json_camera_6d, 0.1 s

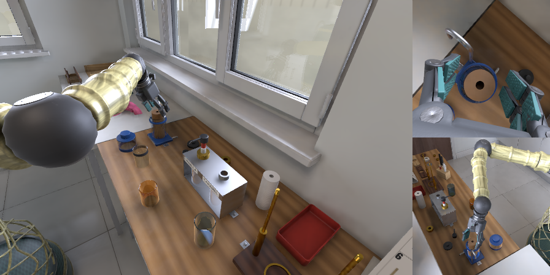R -222 -132 908, 19 55 81, 85 33 -42, 77. Camera 572, 4 -83 -56
{"arm": {"position": [-0.222, -0.132, 0.908], "rotation": [0.498, -0.767, 0.404, 0.845, 0.325, -0.424], "gripper": 0.077}}

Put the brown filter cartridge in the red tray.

{"arm": {"position": [-0.222, -0.127, 0.912], "rotation": [0.498, -0.768, 0.404, 0.845, 0.325, -0.425], "gripper": 0.037}}
